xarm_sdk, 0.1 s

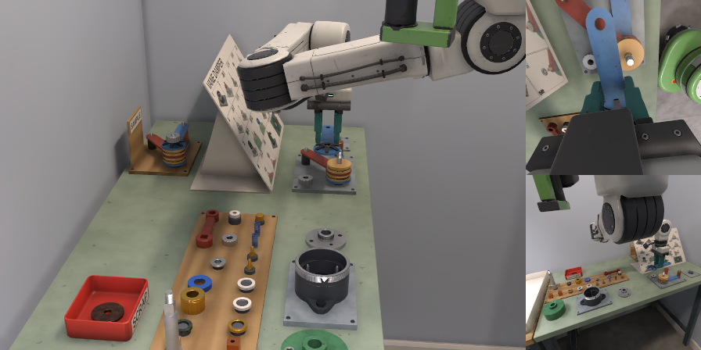R 661 -224 992, 0 0 -100, -96 -28 0, 31. Base. Camera 261 1188 1603, 33 -84 -44, -93 -37 0
arm.set_servo_cartesian([660.7, -224.1, 992.4, 180.0, 0.3, -73.9])
arm.set_gripper_position(278)
base.move(0.0, 0.0, 0.0)

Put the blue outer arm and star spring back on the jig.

arm.set_servo_cartesian([654.8, -269.2, 989.5, 180.1, 0.1, -73.9])
arm.set_gripper_position(0)
base.move(0.1, 0.2, 0.0)
